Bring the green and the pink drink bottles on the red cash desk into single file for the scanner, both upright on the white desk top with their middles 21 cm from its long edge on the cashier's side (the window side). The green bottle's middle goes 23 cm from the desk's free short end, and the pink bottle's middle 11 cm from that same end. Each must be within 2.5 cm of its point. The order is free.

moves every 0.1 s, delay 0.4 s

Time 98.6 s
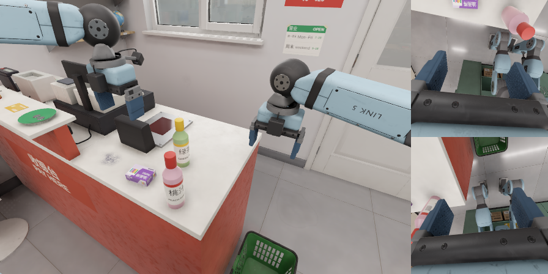C535 R542584350500600500587500450094e611547278 L447561358500600500587500450094e356506316

hold
L501501499501501499500
L504503499502502499500
L507507497505504497500
L512511495508507495500
L515514494509509494500
L517516493510510493500
L518516493511510491500
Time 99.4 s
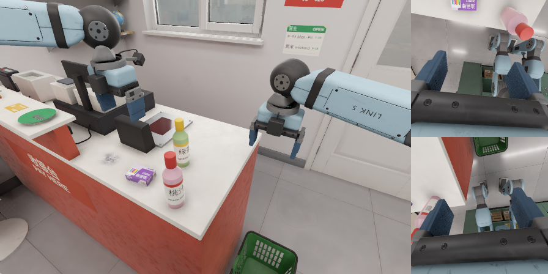C535 R542584350500600500587500450094e611547278 L448562358502600502586500448094e356506316

L518516492510510491500
L518516492510511491500
L518516492510511490500
L518515492509510490500
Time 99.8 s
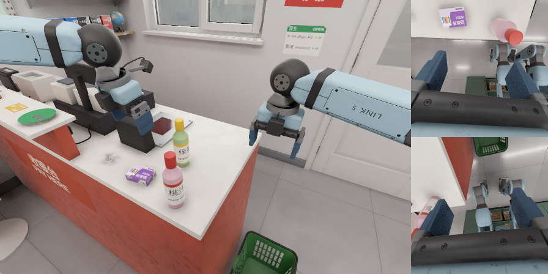C535 R542584350500600500587500450094e611547278 L455569355513598516578500437094e354511317

L518515492508510490500
L516513492507509491500
L513510493505507492500
L509507495504505494500
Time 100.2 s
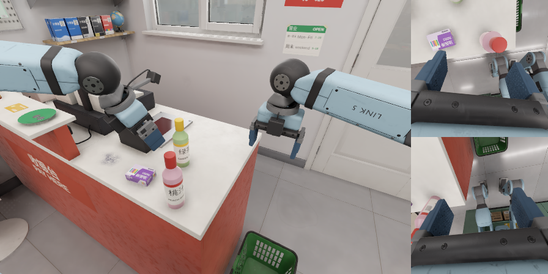C535 R542584350500600500587500450094e611547278 L464577351532591528565500424094e352520318

L506505497503504496500
L503503499
L501501500500501499500
hold
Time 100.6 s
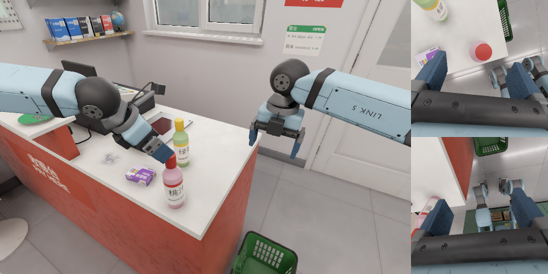C535 R542584350500600500587500450094e611547278 L469581348546583531556500417094e351526319

L500500500
hold
L502503501
L504507502
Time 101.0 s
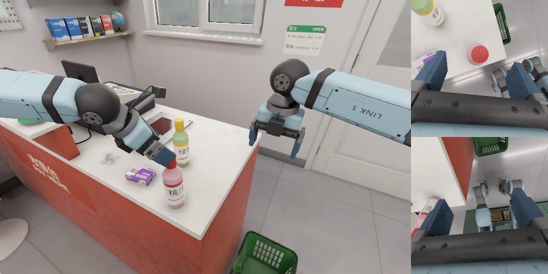C535 R542584350500600500587500450094e611547278 L470582347548582531554500416094e350527319

L507514505
L511522507
L512524507
L511521506
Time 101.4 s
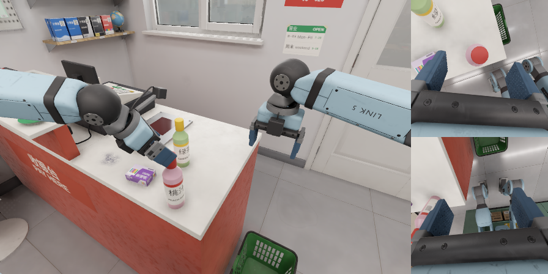C535 R542584350500600500587500450094e611547278 L471584348548582531554500416094e352525320

L507515505
L504510503
L502505501
hold
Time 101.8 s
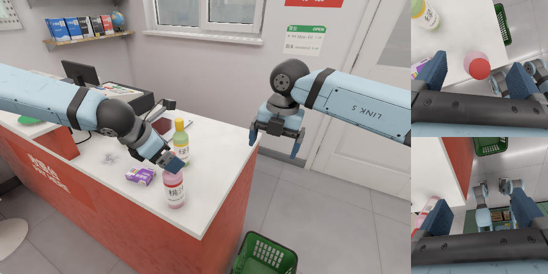C535 R542584350500600500587500450094e611547278 L475592350548582531554500416094e359518326

L500500500
L500500500500500500460
L500500500500500500460
L500500500500500500460
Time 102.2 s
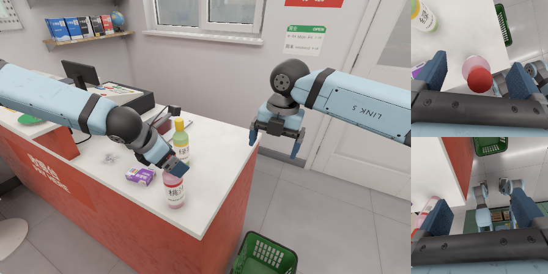C535 R542584350500600500587500450094e611547278 L477596352548582531554500416094e364517331

L500500500500500500460
L500500500500500500460
L500500500500500500460
L500500500500500500469
hold
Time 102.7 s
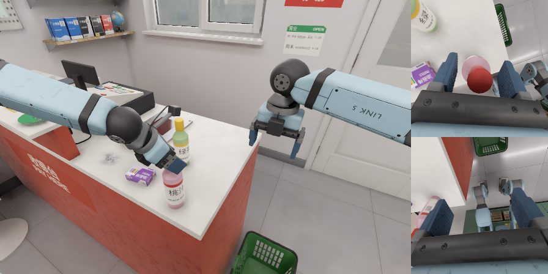C535 R542584350500600500587500450094e611547278 L477596352548582531554500416054e364517331

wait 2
L500494500
L500487501
L502477503
L505469507
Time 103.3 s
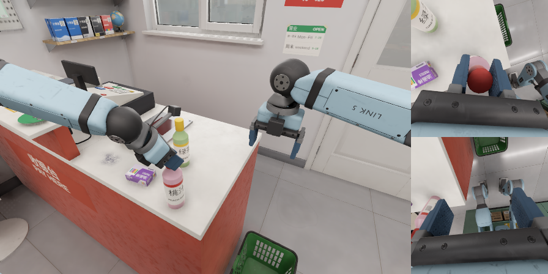C535 R542584350500600500587500450094e611547278 L477596352548582531554500416032e364517331

L513471520e512479501
L522480533e527476512
L526491541
L528496543
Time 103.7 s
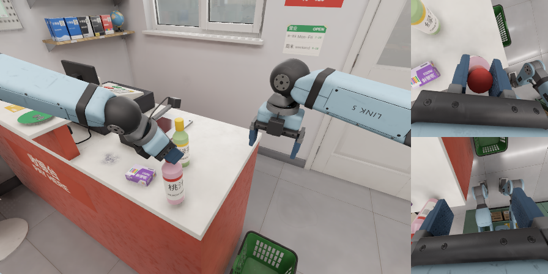C535 R542584350500600500587500450094e611547278 L478587353548582530554499416032e364512328

L527498543
L527498543
L527499543501499500500
L528499543
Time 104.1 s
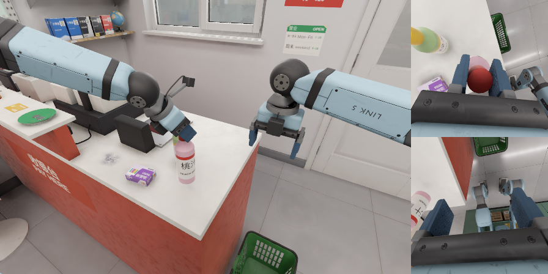C535 R541584350500600500587500450094e611547278 L487582367548582530554499416032e373504333

L528498544
L527498544
L526499543
L526499543
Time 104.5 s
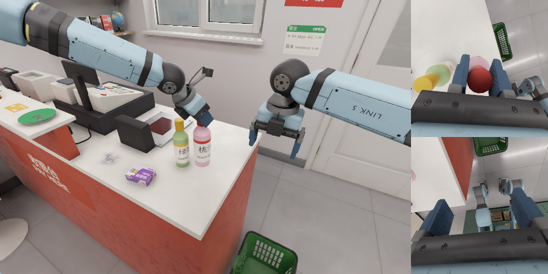C535 R542584350500600500587500450094e611547278 L500582387548582531555500416032e391499342

L526501542
L524504538
L517511528
L510516517
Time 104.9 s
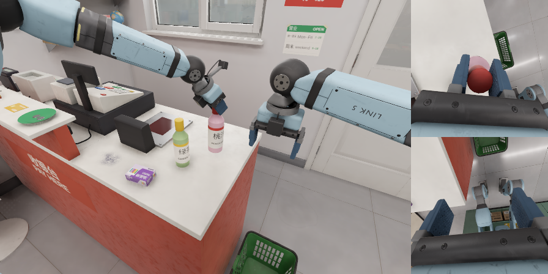C535 R542584350500600500587500450094e611547278 L514582408548582531555500416032e409505352

L504515508
L500510502
L498505499
hold
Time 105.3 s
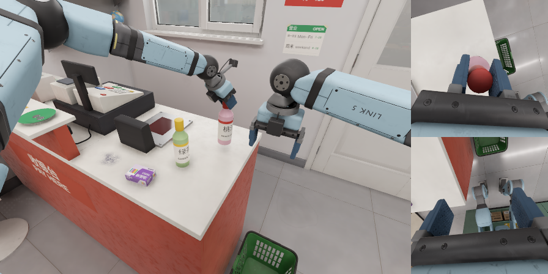C535 R542584350500600500587500450094e611547278 L522587421548582531555500416032e420513357

hold
L500498500
L500499500
L500503499
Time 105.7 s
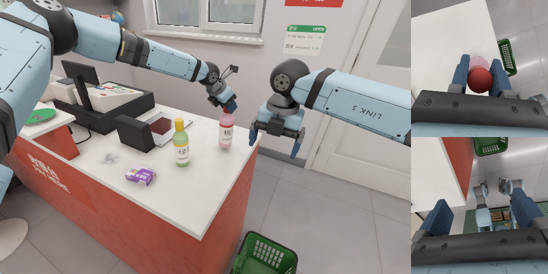C535 R542584350500600500587500450094e611547278 L522590422548582532555500416032e421515358

L500507499
L499509500
L499509500e505501501
L500506499e505498500
L500503499500500500540e504498500
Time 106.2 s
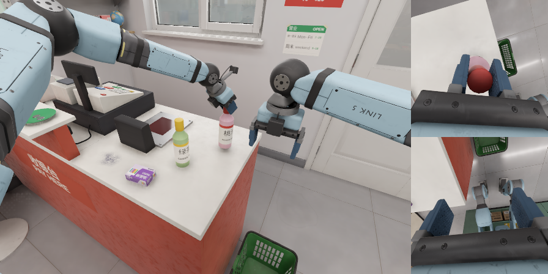C535 R542584350500600500587500450094e611547278 L522592422548582532555500416032e422516358

L500501499500500500540
L499500500500500500540
L499501500499500501539
hold
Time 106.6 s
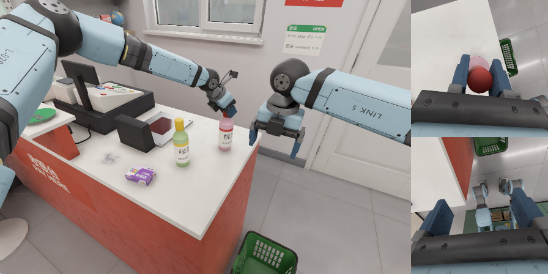C535 R542584350500600500587500450094e611547278 L522596422548582532555500416032e423516358

L500501500500500500500
hold
hold
hold
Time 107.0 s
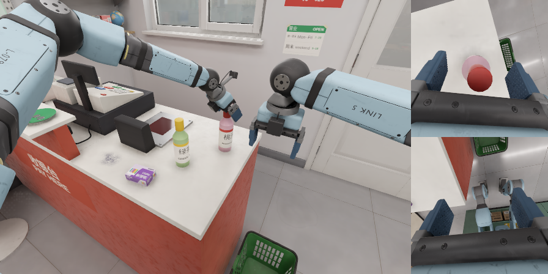C535 R542584350500600500587500450094e611547278 L522596422548582531555500416094e424515358

L498494498
L494486496
L489474493501499500500
L483466489501498499500
L474467484
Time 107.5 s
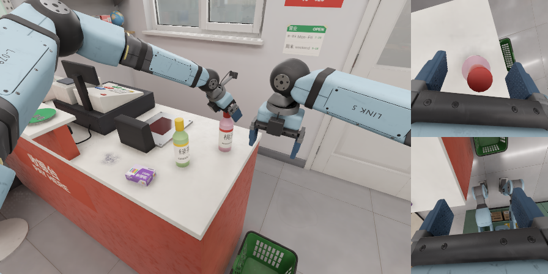C535 R542584350500600500587500450094e611547278 L522596422548582531555500416094e424516358

L465474480501498498500
L459486477501497498500
L456496475501497498500
L455500475501497499500
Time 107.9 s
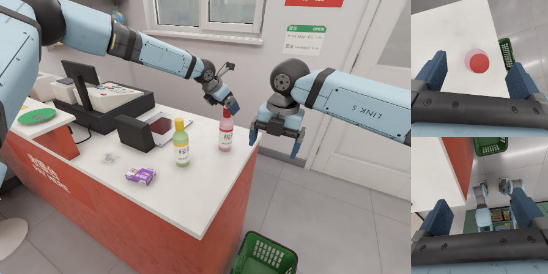C535 R542584350500600500587500450094e611547278 L517585419548581533556500417094e417509355

L454501475501497499500
L455502475501497498500
L457504476500497498500
L463506480500498499500
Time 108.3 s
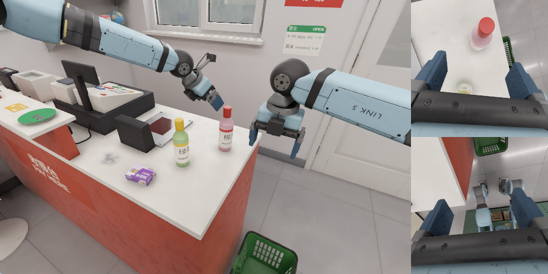C535 R542584350500600500587500450094e611547278 L500578409549579536559500420094e398502346

L471507484501498500500
L480506489
L488505494500499500500
L494503497
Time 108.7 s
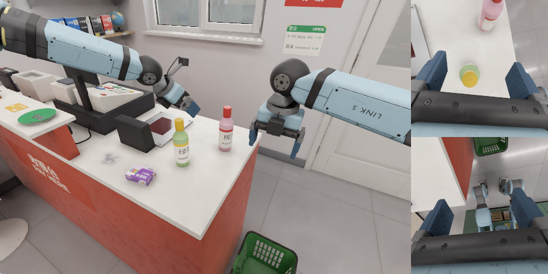C535 R542584350500600500587500450094e611547278 L479579397550577540563500423094e373506333

hold
hold
hold
L503505503
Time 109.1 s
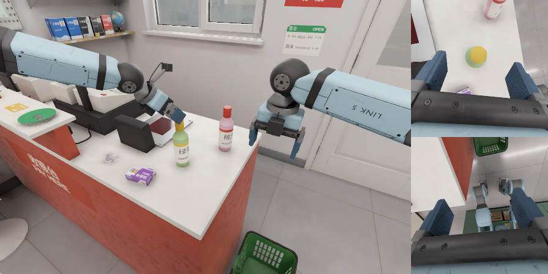C535 R542584350500600500587500450094e611547278 L471581393549576542565500424094e365510329

L506511505
L511519508
L514524511
L513523511
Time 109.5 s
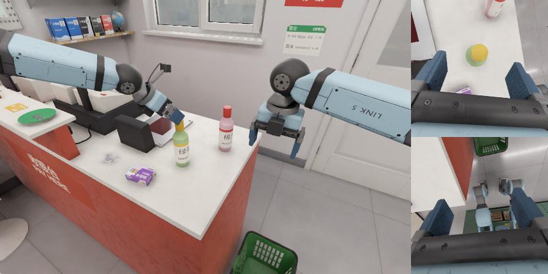C535 R542583350500600500587500450094e611547278 L471582393549576542565500424094e366510330

L510519509
L507513506
L504508504
hold
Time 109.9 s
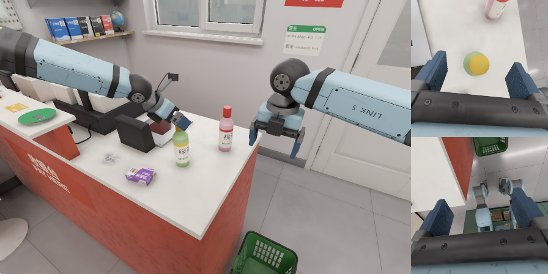C535 R542584350500600500587500450094e611547278 L476590397549577542565500424094e373509335

hold
L500500500
L500500500500500500460
L500500500500500500460
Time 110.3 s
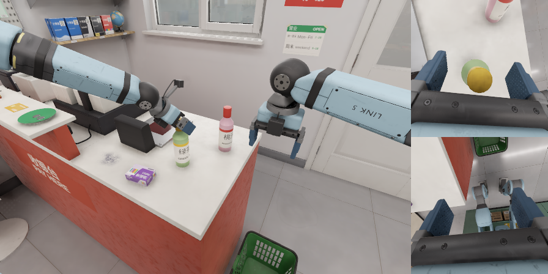C535 R542584350500600500587500450094e611547278 L478595399549577542565500424094e379509340

L500500500500500500460
L500500500500500500460
L500500500500500500460
L500500500500500500460
L500500500500500500468
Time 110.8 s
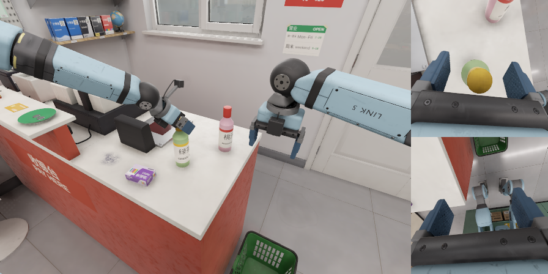C535 R542584350500600500587500450094e611547278 L478595399549576542565500424064e379509340

hold
hold
hold
L500494500
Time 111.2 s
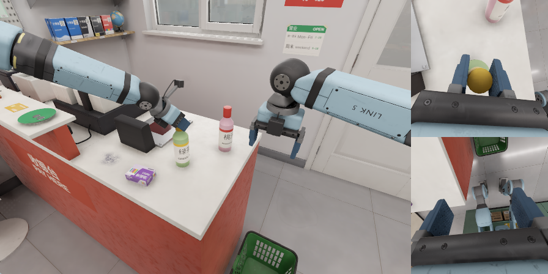C535 R542584350500600500587500450094e611547278 L478595399549576542565500424032e379509340

L500487500
L502474504
L505466510
L513470525
L519483540
L523493549
L523498550
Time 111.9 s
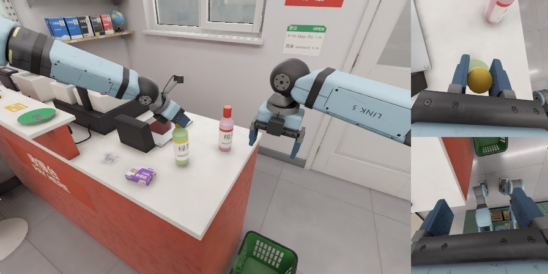C535 R542584350500600500587500450094e611546278 L479590400549577541565500424032e379507338

L522499547
L520501543
L515509533
L510517522
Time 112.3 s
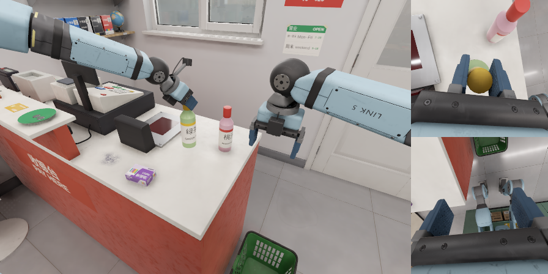C535 R542584350500600500587500450094e611547278 L486582415549577541565500424032e388505343

L504517511
L500512503
hold
L500500498
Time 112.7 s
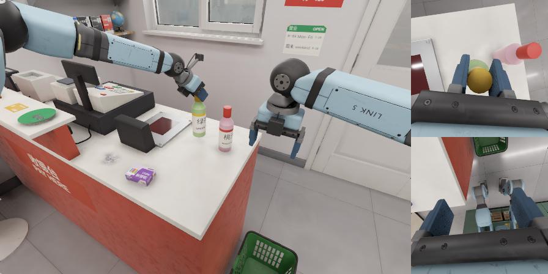C535 R542584350500600500587500450094e611546278 L495584434549577541565500424032e401513353

hold
hold
L499503500
L500507500
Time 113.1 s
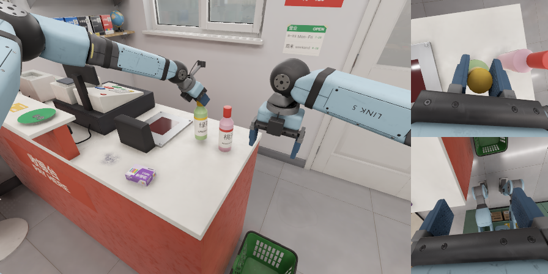C535 R542584350500600500587500450094e611546278 L496590437549576542565500424032e405517355

L500509499
L500509499
L499506499
L500503500500500500540
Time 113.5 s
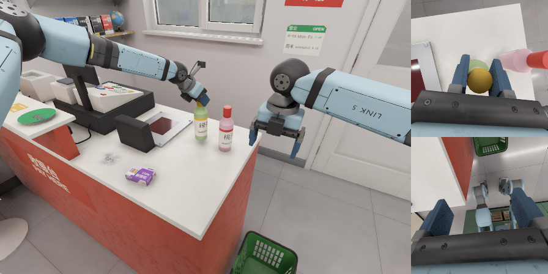C535 R542584350500600500587500450094e611547278 L496591437549576542565500424032e405517355

L500501500500500500540
L500500499500500500540
L499500499500500500540
L499501500500500500533
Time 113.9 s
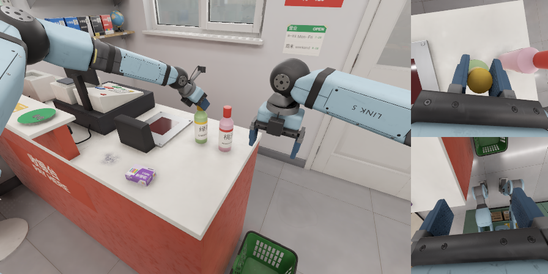C535 R542584350500600500587500450094e611547278 L496595437549576542565500424032e406519356

hold
hold
hold
L498495497
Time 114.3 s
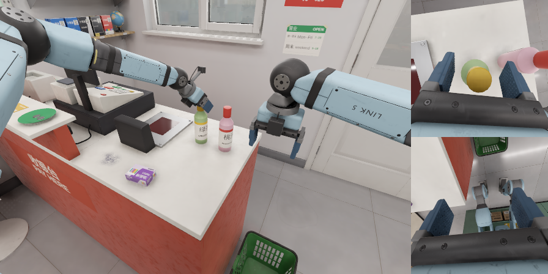C535 R542584350500600500587500450094e611547278 L496595437549576542565500424080e406519356

L494489495
L489480491
L485472487
L484465483
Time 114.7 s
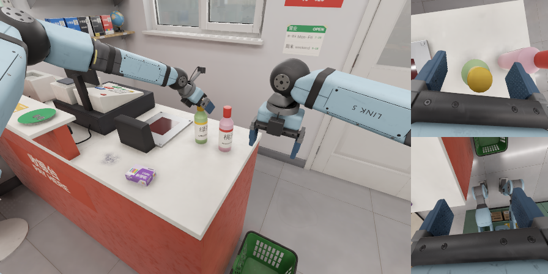C535 R542584350500600500587500450094e611547278 L496595436549576542565500424094e405519355

L486463480
L493462478
L499464477
L503471480
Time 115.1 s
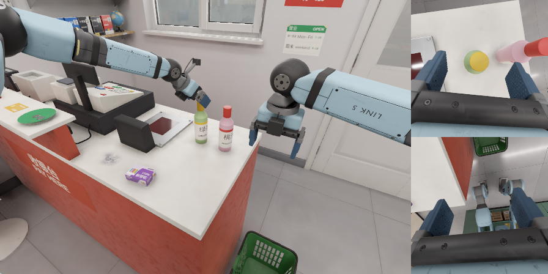C535 R542584350500600500587500450094e611547278 L490583431549576542565500424094e396512350

L505477484
L504484489
L503491493
L501496497
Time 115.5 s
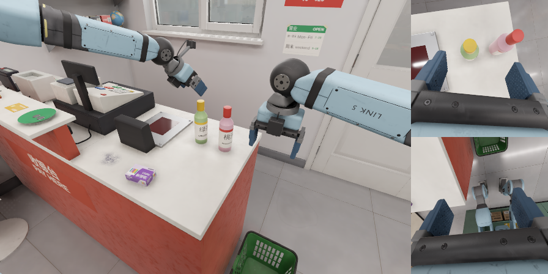C535 R542584350500600500587500450094e611547278 L488569422549576542565500424094e390506345

hold
hold
hold
hold
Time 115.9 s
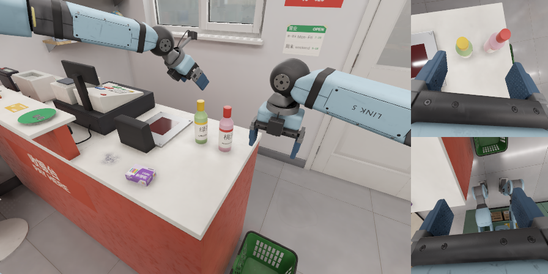C535 R542584350500600500587500450094e611547278 L490563418549576542565500424094e388502342

hold
hold
hold
hold
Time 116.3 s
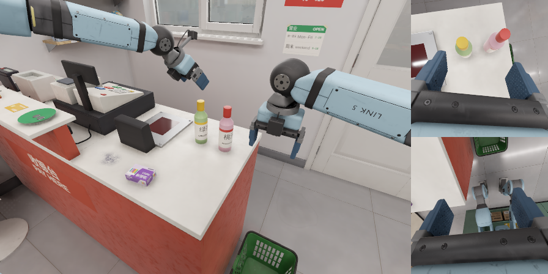C535 R542584350500600500587500450094e611547278 L490563418549576542565500424094e388502342

hold
hold
hold
hold
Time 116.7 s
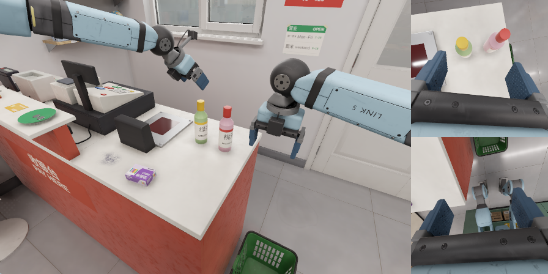C535 R542584350500600500587500450094e611547278 L490563418549576542565500424094e388502342

done
